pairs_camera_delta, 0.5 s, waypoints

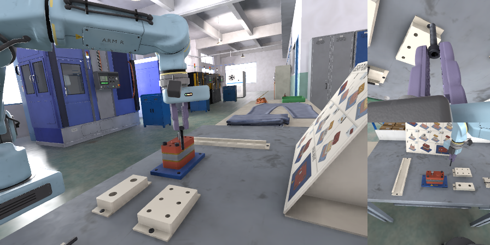R -13 5 457, 9 98 18, 96 -13 23, 11. Camera 237, -8 -98 -18

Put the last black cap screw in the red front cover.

position x=+21 y=-25 z=+113 rotation rx=-3.6 ry=-49.4 rz=-9.1 grip=-11
